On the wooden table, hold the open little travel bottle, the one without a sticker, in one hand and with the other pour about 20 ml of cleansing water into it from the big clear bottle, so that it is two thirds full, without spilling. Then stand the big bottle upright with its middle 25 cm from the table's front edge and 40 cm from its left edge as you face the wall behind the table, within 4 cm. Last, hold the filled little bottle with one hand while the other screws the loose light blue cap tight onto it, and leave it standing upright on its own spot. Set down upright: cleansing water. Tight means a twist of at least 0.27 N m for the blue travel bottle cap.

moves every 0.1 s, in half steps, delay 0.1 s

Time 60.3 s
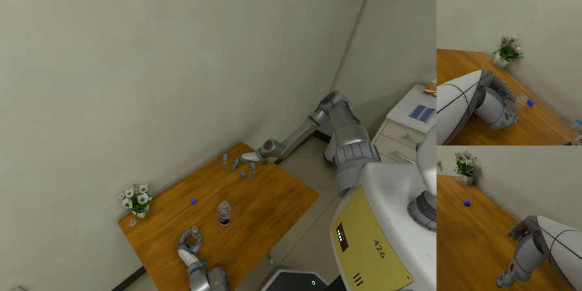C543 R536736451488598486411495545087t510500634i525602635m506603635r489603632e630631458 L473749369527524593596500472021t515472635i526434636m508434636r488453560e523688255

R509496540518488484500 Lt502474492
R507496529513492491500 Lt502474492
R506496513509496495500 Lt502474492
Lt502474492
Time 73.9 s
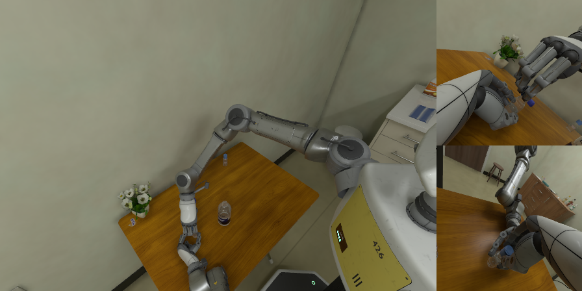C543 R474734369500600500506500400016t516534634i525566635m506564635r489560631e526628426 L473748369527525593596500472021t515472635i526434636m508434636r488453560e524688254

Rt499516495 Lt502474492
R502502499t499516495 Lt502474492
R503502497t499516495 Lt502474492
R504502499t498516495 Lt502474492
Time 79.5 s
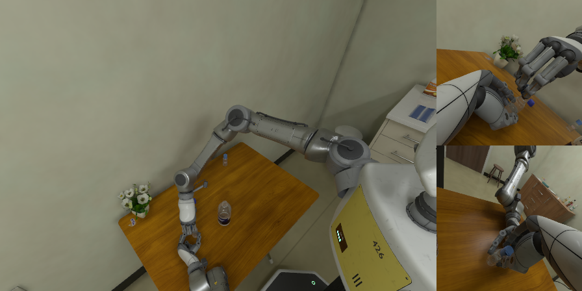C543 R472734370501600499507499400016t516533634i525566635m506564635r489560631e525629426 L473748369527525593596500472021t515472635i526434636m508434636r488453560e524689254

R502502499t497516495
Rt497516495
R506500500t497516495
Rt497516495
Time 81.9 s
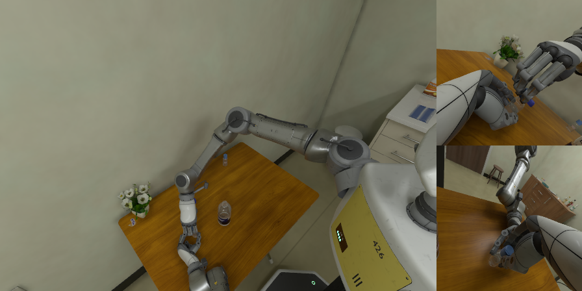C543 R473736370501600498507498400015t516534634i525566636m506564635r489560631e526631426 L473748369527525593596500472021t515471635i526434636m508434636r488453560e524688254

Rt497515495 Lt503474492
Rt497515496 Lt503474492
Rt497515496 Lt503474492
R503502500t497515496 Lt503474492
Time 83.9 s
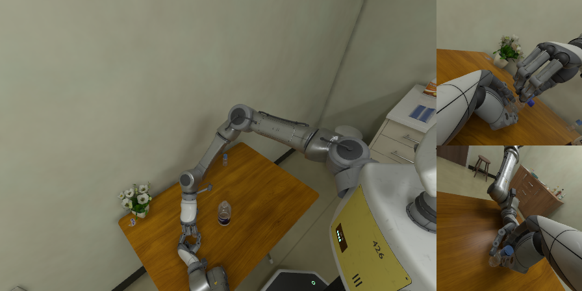C543 R474736370502600498490498401016t516533634i525566635m506564635r489560631e529630430 L473748369527525593596500472021t515471635i526434636m508434636r488453560e524688254

R503500500498590501500t496515495 Lt503474492
R503500500498592501500t496515495 Lt503474492
R502500499501592502500t496516495 Lt503474492
R503500497501592502500t497516496 Lt503474492
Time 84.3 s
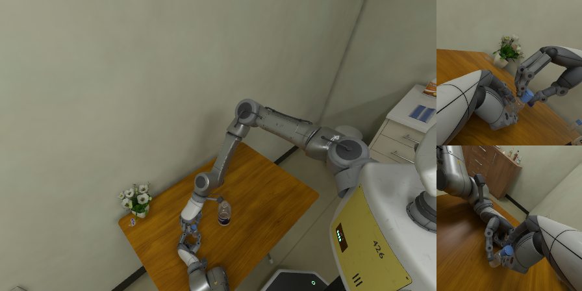C543 R474736370500600497427499432016t516533634i525566635m506564635r489560631e536629437 L473748369527525593596500472021t515471635i526434636m508434636r488453560e524688254

R503500497501592502500t497516496e495532491 Lt503474492
R504500499501592502500t497516495 Lt503474492
R503500497501592502500t497516495e471536467 Lt503474492
R503500497501590502500t497516495 Lt503474492
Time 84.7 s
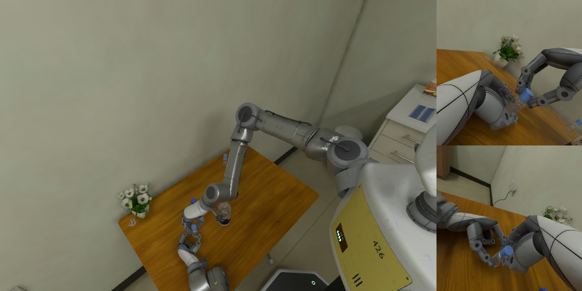C543 R474736370499600498400499493016t516533634i525566635m506564635r489560631e536635436 L473748369527525593596500472021t515471635i526434636m508434636r488453560e523688254

R502500496503590500500t496516495e460542448 Lt503474492
R503500497503592500500t497516495 Lt503474492
R502500496503592500500t496516495e459544438 Lt503474492
R502500496503592500500t496516495m500498500 Lt503474492
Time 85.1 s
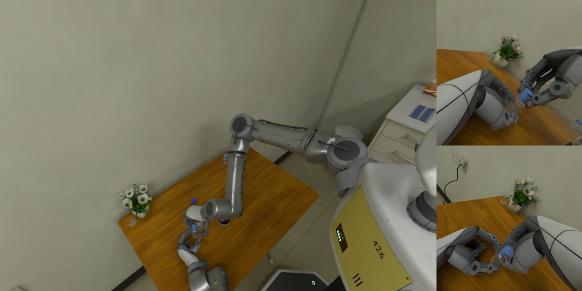C543 R474736370498600498417499556016t516533634i525565635m506564635r489560631e530643427 L473748369527525593596500472021t515471635i526434636m508434636r488453560e524688255

R502500496504592499500t496516495i499490496e465542435 Lt503474492
R502500496504568499500t496516495 Lt503474492
R502500496503532500500t496516495 Lt503474492
Rt496516495 Lt503474492
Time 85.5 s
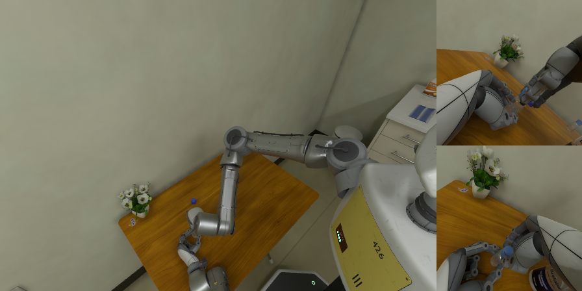C543 R474736370498600500464499593016t516533634i526565635m506564635r489560631e524651417 L473748369527525593596500472021t515472635i526434636m508434636r488453560e524689254

Rt496516495 Lt503473492
R499500498502500499500t496516495 Lt503474492
Rt496516495 Lt503474492
Rt496516495 Lt503474492
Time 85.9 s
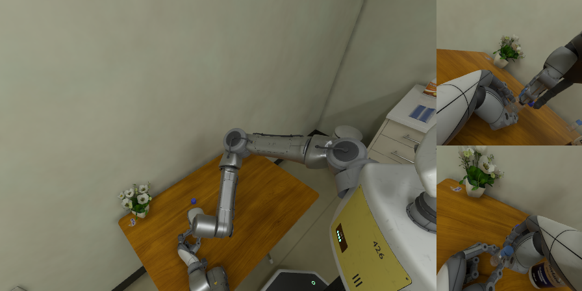C543 R474736370498600501468498595015t516533634i526565635m506564635r489560631e523651416 L473748369527525593596500472021t515471635i526434636m508434636r488453560e524689254

Rt496516495 Lt503474492
Rt497516495 Lt503474492
Rt497516495m500497499 Lt503474492
R502498499t497516495 Lt503474492
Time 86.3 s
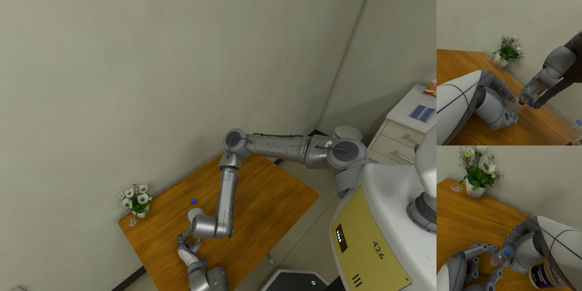C543 R474736370498600501468498595015t516533634i526565635m506564635r489560631e523651415 L473748369527525593596500472021t515471635i526434636m508434636r488453560e524689254

Rt497516495 Lt503474492
Rt497516495 Lt503474492
Rt497516495 Lt503474492
R502498499t497516495 Lt503474492
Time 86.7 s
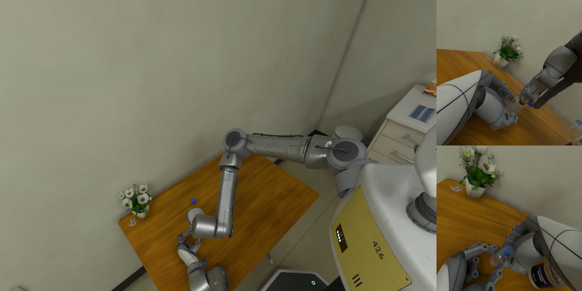C543 R474736370498600501468498595015t516533634i526565635m506564635r489560631e523651415 L473748369527525593596500472021t515472635i526434636m508434636r488453560e524689254

Rt497516495 Lt503474492
Rt497516495 Lt503473492
Rt497516495 Lt503473492
Rt497513496i498492497m500498499 Lt503474492
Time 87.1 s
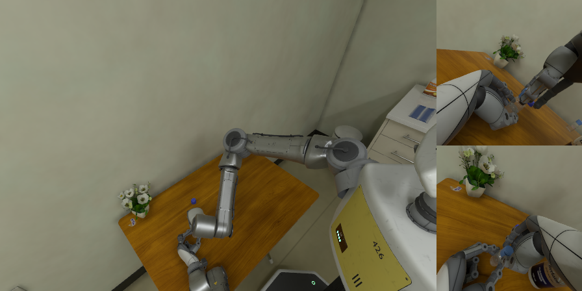C543 R474736370498600501468498595015t516533634i526565635m506564635r489560631e523651416 L473748369527525593596500472021t515472635i526434636m508434636r488453560e524689254

Rt499505499i499497499m500499500 Lt503474492
Rt500499500i500501500m500501500 Lt503474492
Rr500501500 Lt503473492
Ri500501500m500501500r500502500 Lt503473492
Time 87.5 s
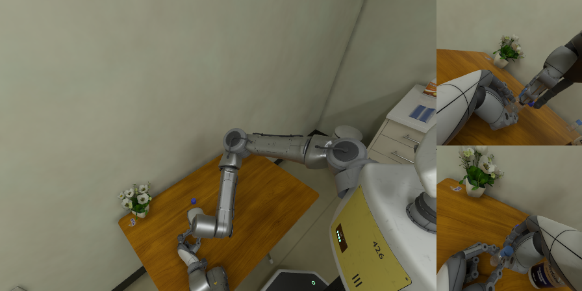C543 R474736370498600501468498595017t515532635i526566635m506564635r489560631e523651416 L473748369527525593596500472021t515472635i526434636m508434636r488453560e524689254

Rt500499500m500501500r500502500 Lt503473492
Rt500498500i500503500m500503500r500503500 Lt503473492
Rt499494500i500506500m500509500r500508500 Lt503473492
Ri500506500m500510500r500510500 Lt503473492
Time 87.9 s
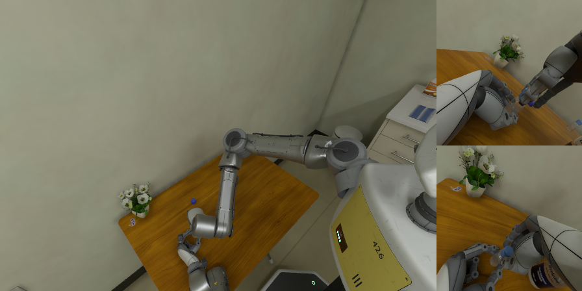C543 R474736370498600501468498595021t515530634i526568635m506566635r489562631e523651416 L473748369527525593596500472021t515472635i526434636m508434636r488453560e524689254

Rt500498500i499504500m500507500r500511500 Lt503473491
Rm500502500 Lt503473491
Lt503473492
R502498499500498500500 Lt503473492
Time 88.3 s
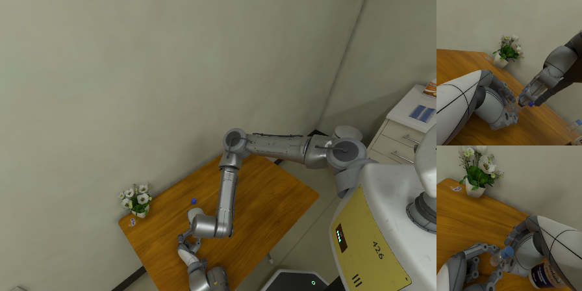C543 R474736370498600501468498595032t515526634i525574635m506575635r489574631e523651416 L473748369527525593596500472021t515472635i526434636m508434636r488453560e524689254

R502498499500478500500 Lt503473492
R499498498500454500500 Lt503473491
R500498500498430501500e517470538 Lt503473491
R500498500497410500500 Lt503473491
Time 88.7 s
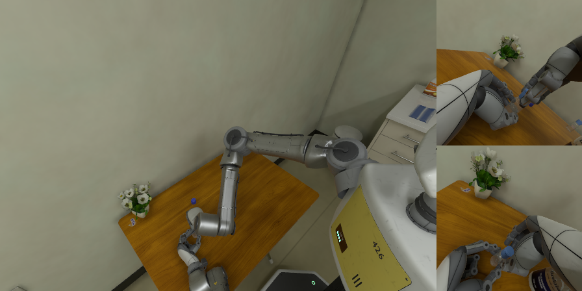C543 R474736370498600501453498588032t515527634i525574635m506575635r489575631e524650418 L473748369527525593596500472021t515472635i526434636m508434636r488453560e524689254

R501498502497398500500e537456561 Lt503473492
R501498502498396501500 Lt503473492
R503496500497396500500e540452555 Lt503473492
R503498500497396500500 Lt503473491
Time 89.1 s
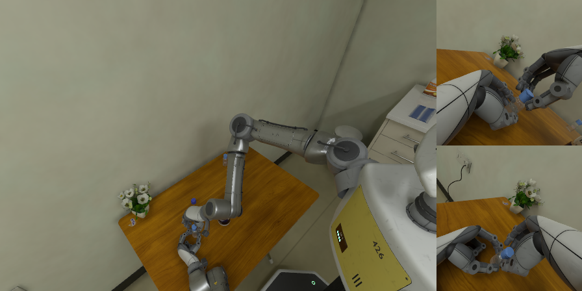C543 R474737370499600500407499536032t515527634i525574635m506575635r489575631e531641430 L473748369527525593596500472021t515472635i526434636m508434636r488453560e524689254

R500496500497396500500e530462535 Lt503473491
R501496502497398500500 Lt503473491
R501498502496398498500 Lt503473492
R500498500496396498500 Lt503473492
